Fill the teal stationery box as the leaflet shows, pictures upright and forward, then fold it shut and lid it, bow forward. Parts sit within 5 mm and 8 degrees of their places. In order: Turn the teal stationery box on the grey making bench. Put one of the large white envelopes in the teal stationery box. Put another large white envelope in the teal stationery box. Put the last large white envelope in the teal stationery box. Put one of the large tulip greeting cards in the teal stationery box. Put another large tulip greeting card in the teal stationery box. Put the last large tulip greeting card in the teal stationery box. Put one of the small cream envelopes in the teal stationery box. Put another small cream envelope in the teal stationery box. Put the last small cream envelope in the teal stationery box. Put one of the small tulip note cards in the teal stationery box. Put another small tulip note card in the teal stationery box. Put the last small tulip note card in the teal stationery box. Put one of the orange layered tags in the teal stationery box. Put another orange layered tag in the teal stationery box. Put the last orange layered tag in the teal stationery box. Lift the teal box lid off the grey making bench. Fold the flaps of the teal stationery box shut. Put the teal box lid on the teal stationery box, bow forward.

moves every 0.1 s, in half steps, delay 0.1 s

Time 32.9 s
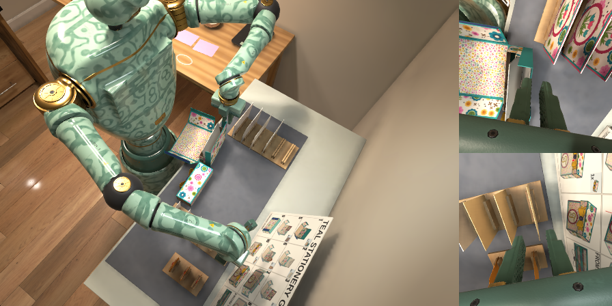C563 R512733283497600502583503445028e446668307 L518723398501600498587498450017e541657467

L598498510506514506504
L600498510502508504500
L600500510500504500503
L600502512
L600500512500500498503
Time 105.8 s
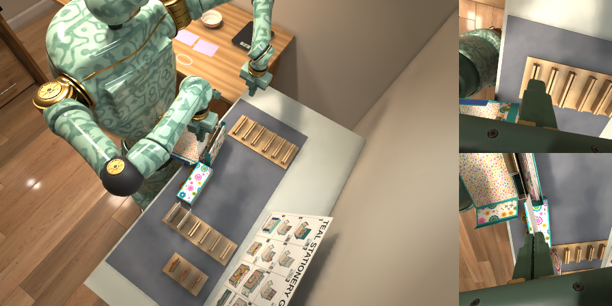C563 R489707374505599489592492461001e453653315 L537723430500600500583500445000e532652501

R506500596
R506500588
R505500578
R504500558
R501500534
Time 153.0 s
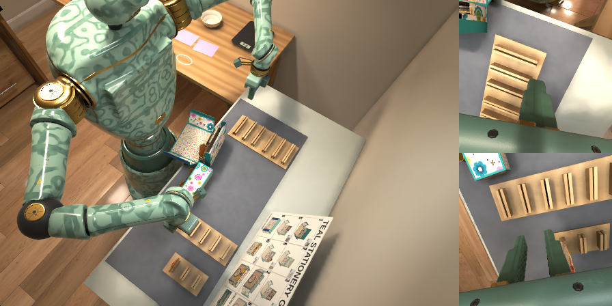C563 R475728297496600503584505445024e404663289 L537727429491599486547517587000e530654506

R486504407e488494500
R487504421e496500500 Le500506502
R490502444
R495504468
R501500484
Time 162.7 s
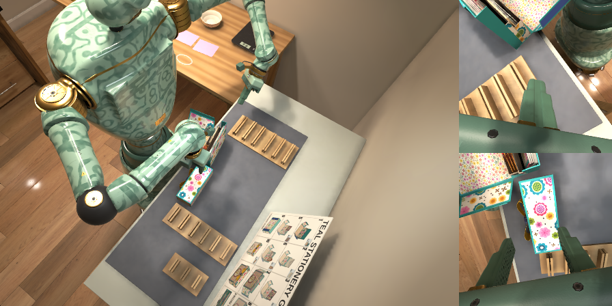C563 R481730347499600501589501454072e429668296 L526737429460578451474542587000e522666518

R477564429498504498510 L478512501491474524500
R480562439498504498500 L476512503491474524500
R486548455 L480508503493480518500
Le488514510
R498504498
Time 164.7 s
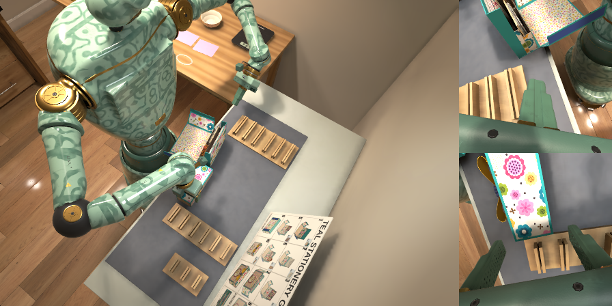C563 R477744334500600500587500451082e418674293 L521740429458566438451541577000e513681525

Le486534501
Le484540499
L500500498500502498500e480546499
Le476554495
Le470562493
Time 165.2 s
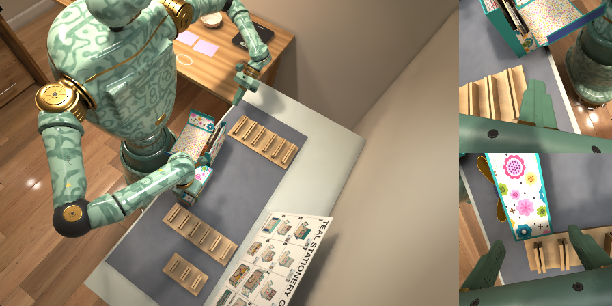C563 R477744334500600500587500451082e418674293 L521740429458566438452542577000e508692525

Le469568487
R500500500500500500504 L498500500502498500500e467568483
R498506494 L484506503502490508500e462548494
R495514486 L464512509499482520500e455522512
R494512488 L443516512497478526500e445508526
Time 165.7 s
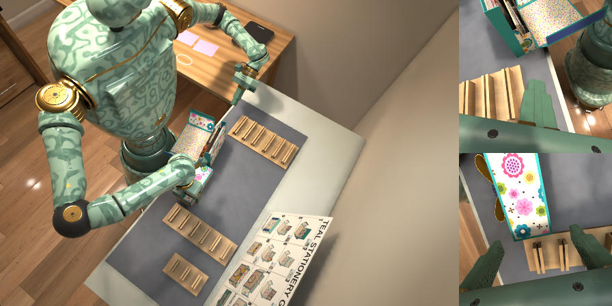C563 R477746332500600500587501451086e417675292 L517742430458563435443537573000e497706525

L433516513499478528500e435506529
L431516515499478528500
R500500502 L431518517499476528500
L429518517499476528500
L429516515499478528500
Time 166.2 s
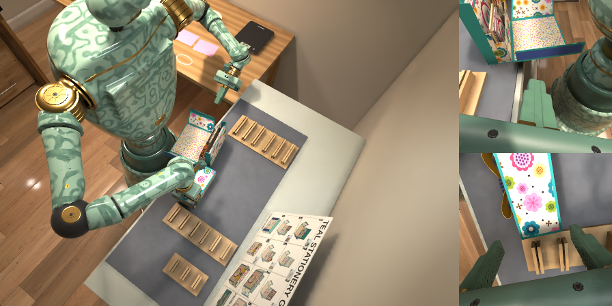C563 R476746332500600500587500451086e417675292 L498747435459551424420520557000e476707532

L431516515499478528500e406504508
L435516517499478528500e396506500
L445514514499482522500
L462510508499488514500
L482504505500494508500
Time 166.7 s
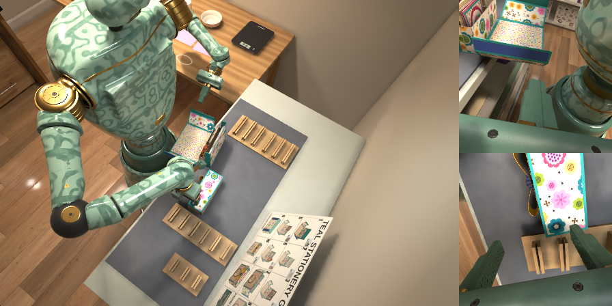C563 R476746332500600500587500451086e417675292 L483751438463542417409501541000e454707533

hold
hold
R508498494 L500500500500500500500
R518500489
R531500483
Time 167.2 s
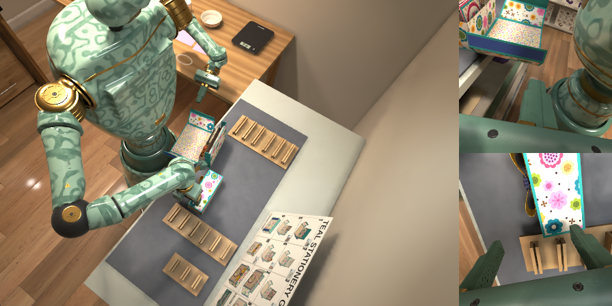C563 R478746330500600500587500451086e418675293 L482751439464541416408500540000e453706533

R539502478
R535502481
R523500487
R510498494
hold
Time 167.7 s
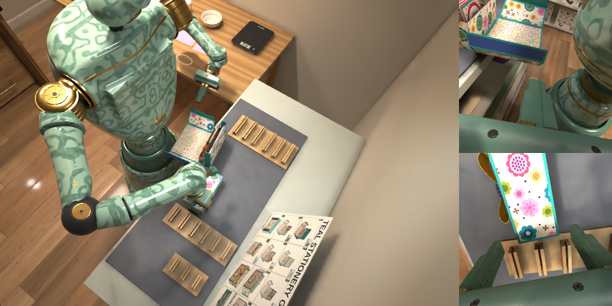C563 R486747326500600500587501451086e423675294 L482751439464541416408500540000e453706533

hold
R500512500
R500528500498500500497
R498538500
R500540500500500498497
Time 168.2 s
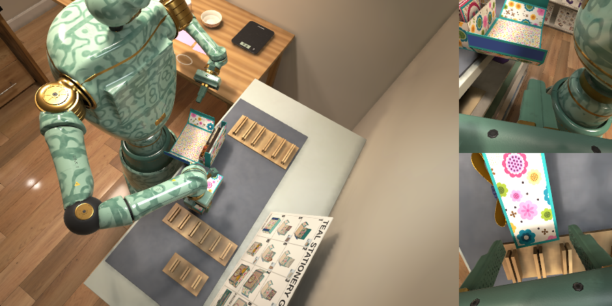C563 R486753326500600500587500451079e423678295 L482751439464541416408500540000e453706533

R500538500
R500528500500500500497
R500514500
R500504500
hold
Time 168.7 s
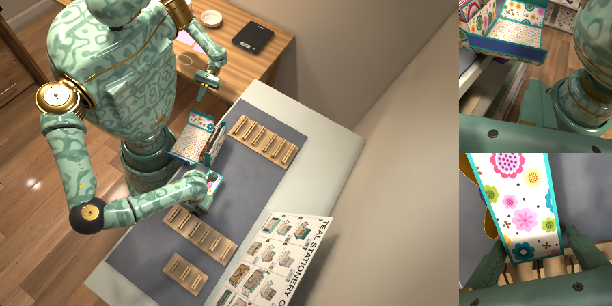C563 R486758326500600500587500451077e424681296 L482751439464541416408500540000e453706533

R498500500500500500497
hold
R500498500500500500497
hold
R500498500500500500497
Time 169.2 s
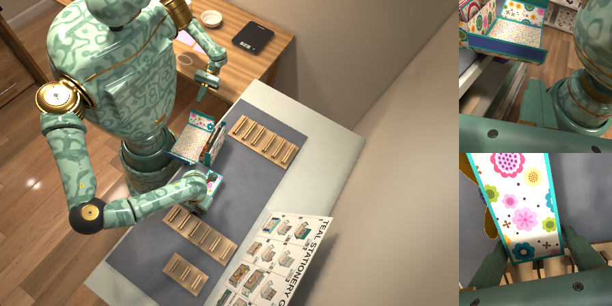C563 R486758326500600500587500451071e423681296 L482751439464541416408500540000e453706533

hold
R500500500500500500497
hold
R498500502500500498497
hold
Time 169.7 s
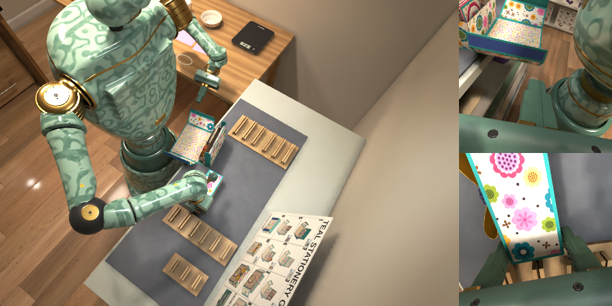C563 R486758326500600500587500451062e423681296 L482751439464541416408500540000e453706533

R500500500500500500497
R500500500
hold
hold
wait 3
R500488500 L496506492
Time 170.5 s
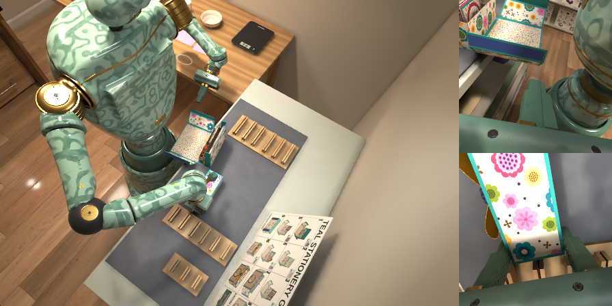C563 R486758326500600500587500451061e423681296 L482751438464541416408500540000e453706533

R500472500 L493514484
R500450500 L487526473
R500430500e498456492 L483536463
R500416500 L482540457
R498410502 L482538457e485542463
